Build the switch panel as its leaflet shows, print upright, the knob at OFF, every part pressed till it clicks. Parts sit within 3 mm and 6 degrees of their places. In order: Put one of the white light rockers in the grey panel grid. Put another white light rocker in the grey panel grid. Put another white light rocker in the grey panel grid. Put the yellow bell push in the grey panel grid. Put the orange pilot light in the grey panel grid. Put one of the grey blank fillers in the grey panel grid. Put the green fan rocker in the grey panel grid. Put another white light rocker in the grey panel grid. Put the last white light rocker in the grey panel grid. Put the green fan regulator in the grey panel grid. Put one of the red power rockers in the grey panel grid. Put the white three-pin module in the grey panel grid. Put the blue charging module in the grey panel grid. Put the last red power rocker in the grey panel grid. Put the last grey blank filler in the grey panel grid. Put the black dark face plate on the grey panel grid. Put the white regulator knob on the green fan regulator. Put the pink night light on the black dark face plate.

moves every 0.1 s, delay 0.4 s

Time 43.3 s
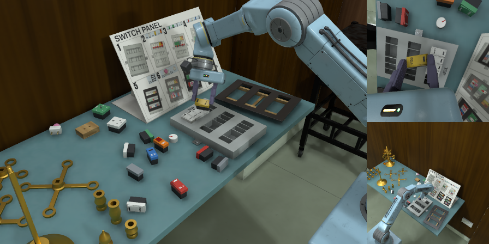C535 R511638481479584450407500538043e562563440

R502514508494507505500
R500511502
R499505499500501500500
hold
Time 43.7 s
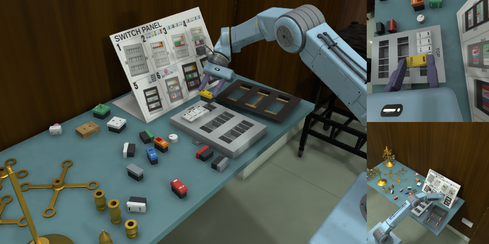C535 R515641498448560440424500565043e573576461

hold
hold
hold
hold
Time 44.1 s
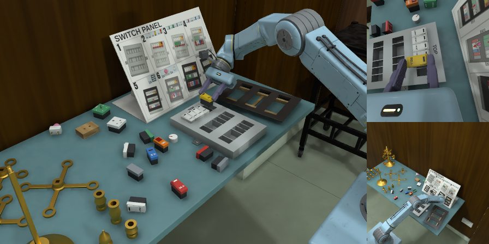C535 R515644499444557440427500569043e574579464

hold
R501502500
R501504500501499500500
R500509500
R500514500
R500515500
R500514500
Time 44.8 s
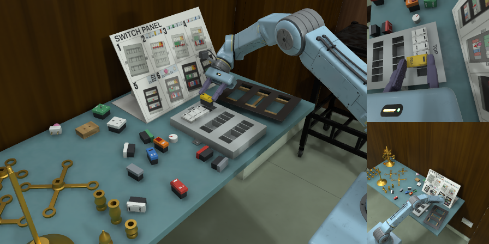C535 R516645499444557440427500568043e574579464

R500509500
hold
hold
R500509500
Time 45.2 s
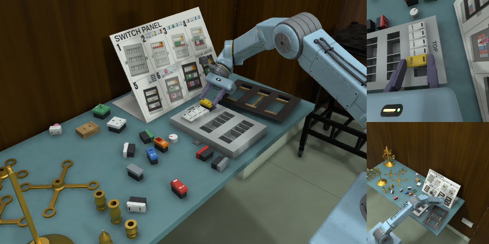C535 R516650499444558440427500568043e574582465

R500515500
R500518500
R500518499
R500518499502500500500
hold
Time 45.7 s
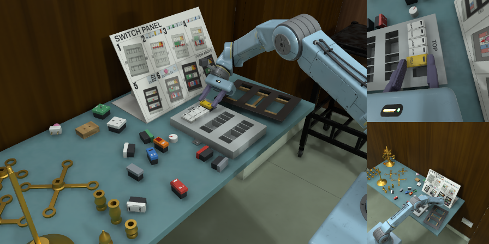C535 R515652499444557440427500568043e573583465

hold
R500507500
R500502500
R500501500
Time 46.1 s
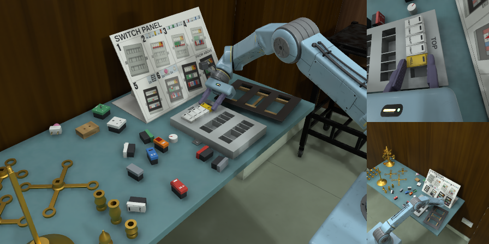C535 R516654499444556439427500568043e573586466

R500500500502500500510
R500500500501500500509
hold
hold
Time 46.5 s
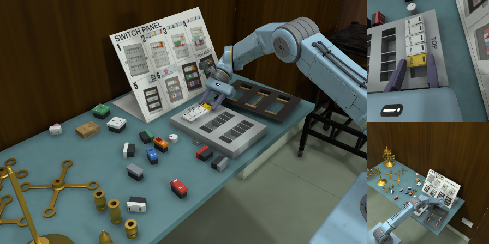C535 R515654499444557440427500568043e573585466

hold
hold
R500493500
R498485499501500499500
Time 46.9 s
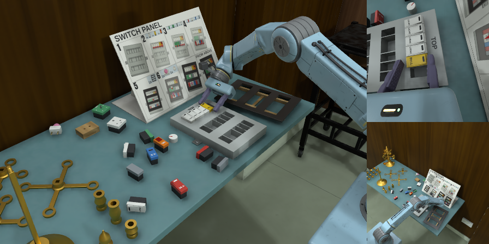C535 R515654499444557440427499568053e573585466

R492479491507500494500e488477479
R483478482513500488500e477468463
R473482470517500484500e469465450
R469490464519501482500e465471443
R466495460519501481500
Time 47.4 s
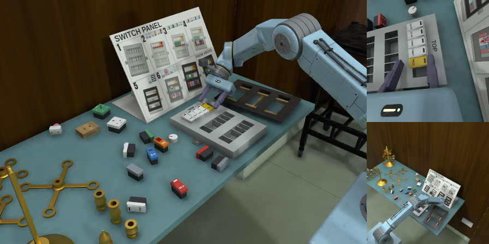C535 R515650499445559441427499568053e573582465

R466497459519501481500
R467499461519501481500
R465501459519500481500
R466504460519500482500
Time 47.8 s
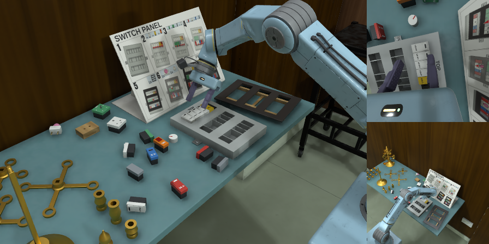C535 R503644486461583460427499569053e561569445

R468506462519501482500
R474509468516501484500
R480511475514501487500
R487511485510501490500
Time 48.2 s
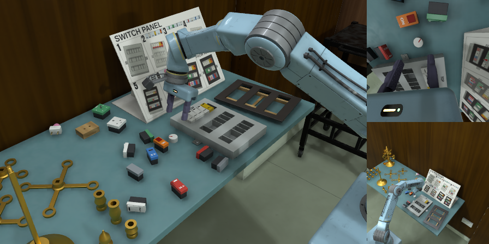C535 R489643468487598486428500569053e547567420

R493509492506500494500
R498506498503500497500
hold
hold
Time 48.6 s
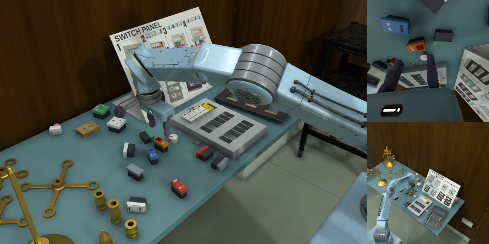C535 R478647455508599509429500570053e536578402

hold
hold
hold
hold
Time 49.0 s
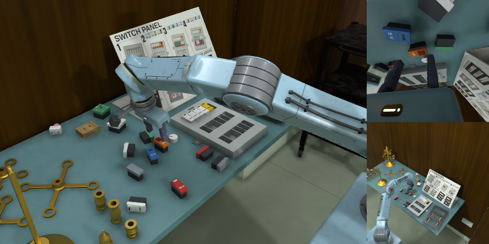C535 R477649454513598513429500570053e534583399

hold
R500501500502500498500
R501502501504499496500
R502506501508499492500
R503509501511500489500
R503515502509500490500
R504516504506499494500
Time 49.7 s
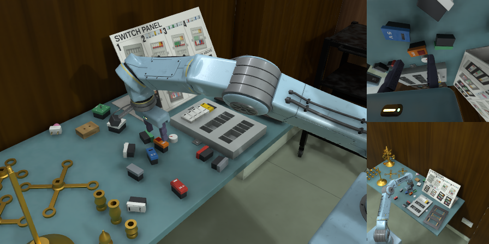C535 R477649454514598514429500570053e534583399

R505513505503500497500
R503509501501500499495
hold
R501501499
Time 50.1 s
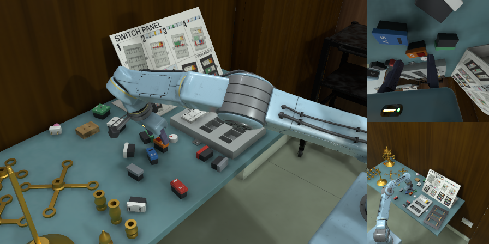C535 R478653455526593526428500570053e531591396

hold
R500500500500500500485
R500500500
hold
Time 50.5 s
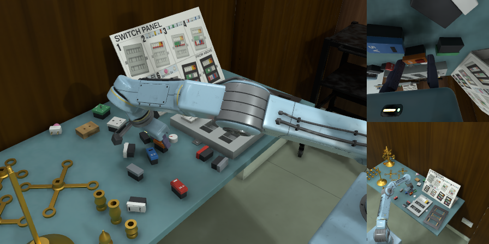C535 R479657456528591529428500570048e530593395

hold
hold
hold
hold
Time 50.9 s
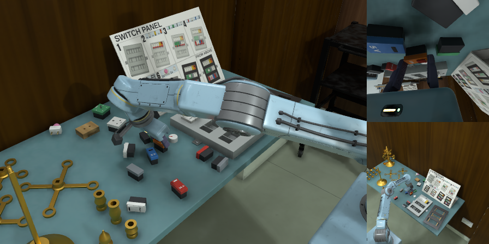C535 R479657456528591529428500570044e530593395

hold
R500492500
R502484503
R513476515
R525474530
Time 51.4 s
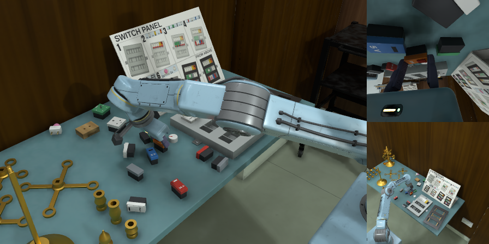C535 R480657456528591529428500570043e530593395

R535476542500500500500e510476512
R540481548
R542485550500499500500
R542488551
